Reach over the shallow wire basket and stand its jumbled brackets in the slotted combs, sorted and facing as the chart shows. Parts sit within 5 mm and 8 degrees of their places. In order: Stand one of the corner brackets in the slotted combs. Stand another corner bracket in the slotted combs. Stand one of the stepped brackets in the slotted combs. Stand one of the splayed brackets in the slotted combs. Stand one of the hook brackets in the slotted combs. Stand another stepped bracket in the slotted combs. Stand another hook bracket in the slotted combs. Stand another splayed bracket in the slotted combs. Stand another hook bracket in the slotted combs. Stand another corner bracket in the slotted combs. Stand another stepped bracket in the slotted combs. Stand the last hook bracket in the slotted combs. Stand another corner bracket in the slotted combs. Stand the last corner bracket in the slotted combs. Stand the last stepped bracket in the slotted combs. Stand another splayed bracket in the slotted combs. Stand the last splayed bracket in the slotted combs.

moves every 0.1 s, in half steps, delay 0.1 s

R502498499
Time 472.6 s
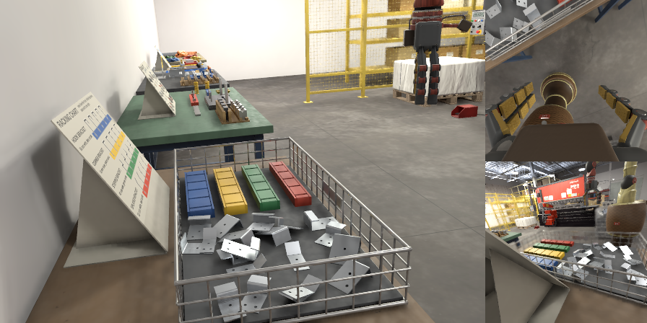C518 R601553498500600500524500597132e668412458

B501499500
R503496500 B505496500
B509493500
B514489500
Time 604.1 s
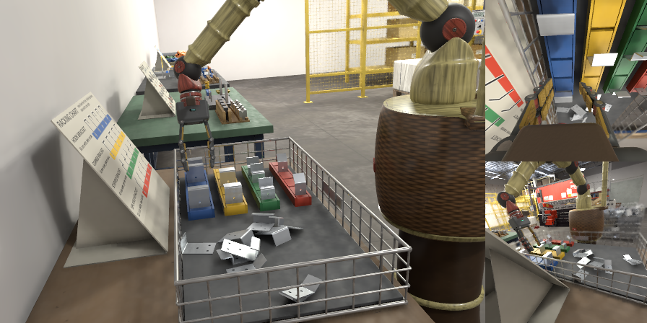C518 R458596529507593463598500518060e535465543

hold
hold
R504496499
R504496499
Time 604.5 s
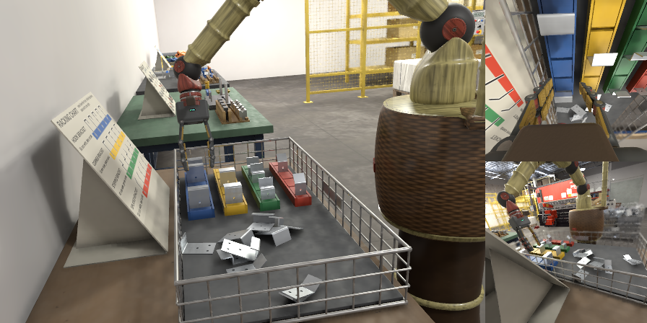C518 R458596529507593463598500518060e535464543

R504496499
hold
hold
R510494497504492499500
R518494491508482497512
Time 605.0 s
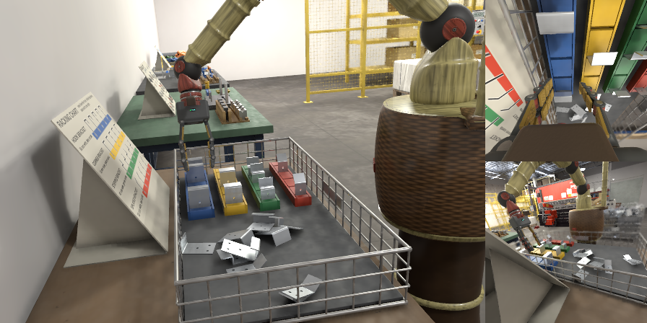C518 R458595529507593463598500518060e535464543

R534490481515464493500
R547490476521448491500
R555488469525436490500
R556488471527430489500
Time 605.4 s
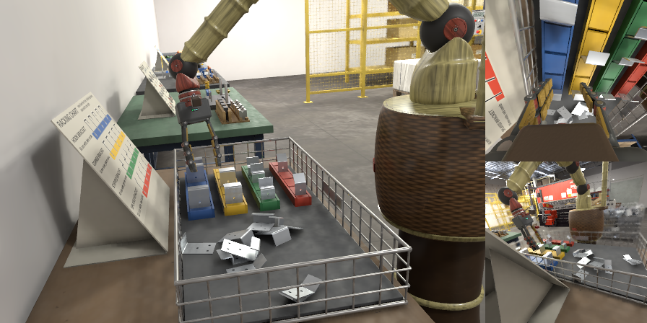C518 R464594525518595476591493541064e535462536

R553486473527428486500
R548488477526428485500
R544492481524426486500
R539492482524426486500
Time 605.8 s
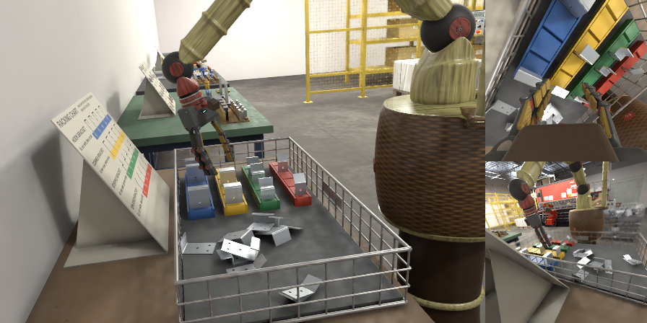C518 R475593519531595507558475578072e536460522

R535492480524426486500
R529494479523426484500
R523496477523426484500
R520498477523428484500
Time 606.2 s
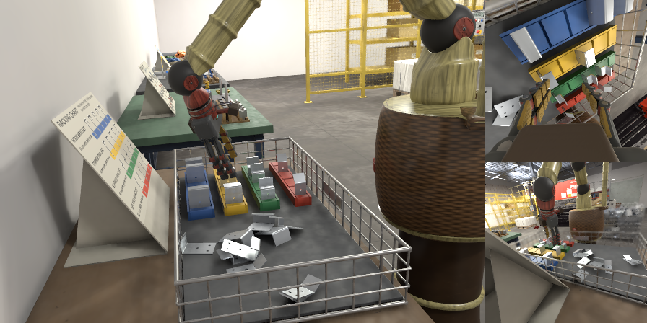C518 R482592515527588540507457590072e539460507

R517502474523428484500
R512504470523428484500
R508506465523428484500
R506508462523428484500
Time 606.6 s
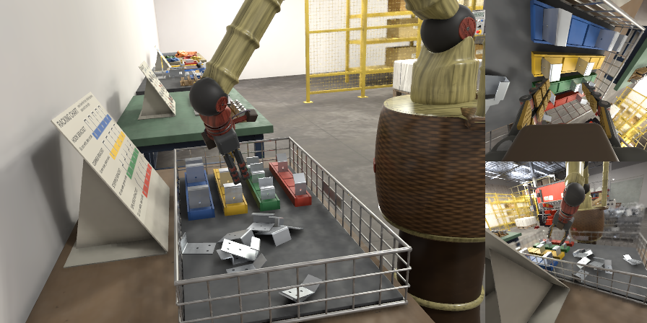C518 R485593509509576564456445571072e544461493

R505508458523428484500
R505508455525428483500
R503506449525428483500
R504506443524428486500
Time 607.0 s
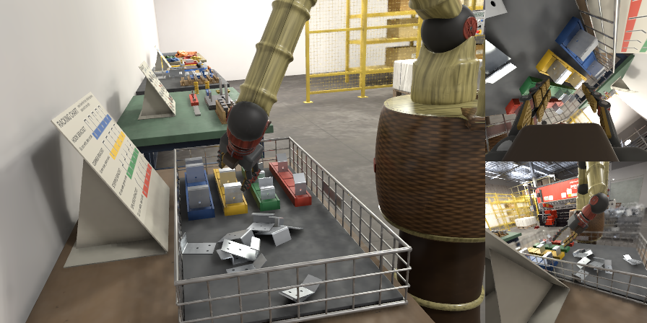C518 R486595499480565574422444528072e550463480

R504506438524428486500
R508508435524428486500
R509510431526430487500
R513508426526430487500
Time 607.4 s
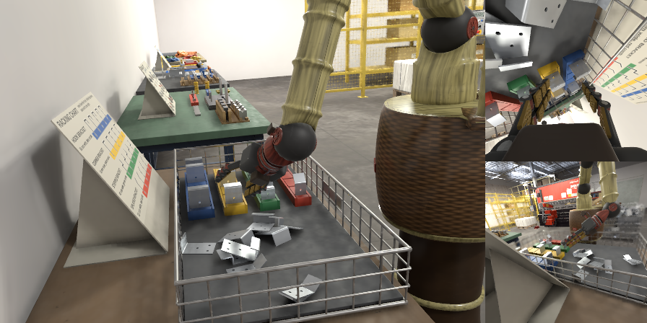C518 R486597486448555565416454473072e558465471

R518508422527428489500
R521508420525428490500
R527510418525428490500
R530508415527428492500
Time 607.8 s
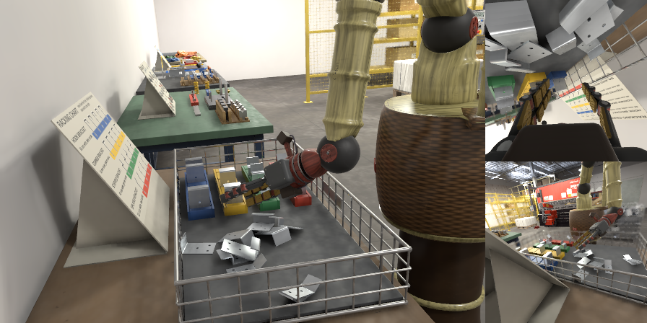C518 R490600469424550542440471426072e566466465

R535508419525432493500
R535506429521440494500
R527504450515456496500
R516500472507474499500
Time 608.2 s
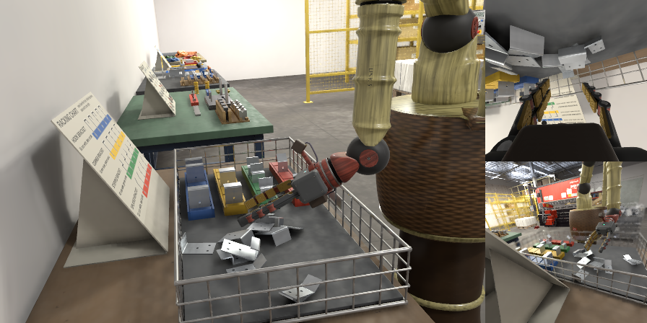C518 R497602452414549511482490402072e572466463

R508498491503488500500
hold
R501496502
hold
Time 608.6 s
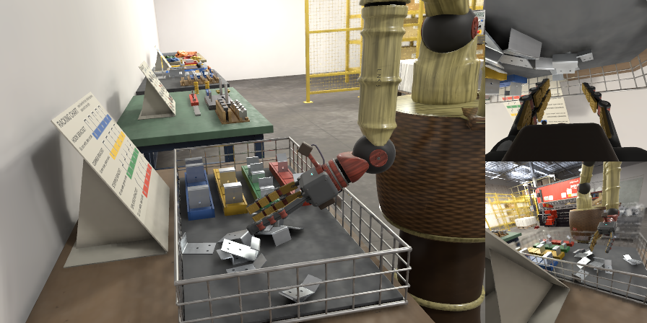C518 R499603448413549502494494400072e572466463

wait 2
R500496503
hold
R500496503
hold
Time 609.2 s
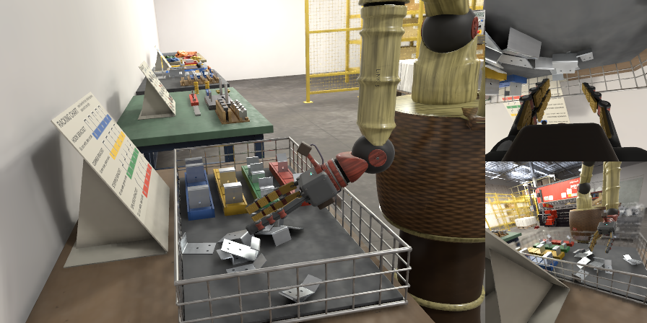C518 R499603448413549502494494400072e572466463

hold
hold
R503506500
R503518500499500498500
R503530500
